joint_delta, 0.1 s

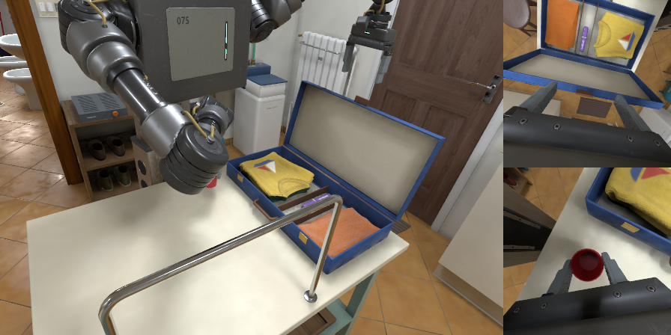R joints 65 2 -114 135 -65 -39 -86, 163 -7 77, -18 33 -93, 87 48 0, 53. L joints 142 42 -127 119 -74 33 -123, 439 325 422, 0 0 -100, -98 21 0, 106. Torso joints 824. Base. Camera 787 -514 624, -55 63 -54, 72 69 7

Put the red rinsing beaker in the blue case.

R552501526533490538556497 L500499500500500500501500 B500500500
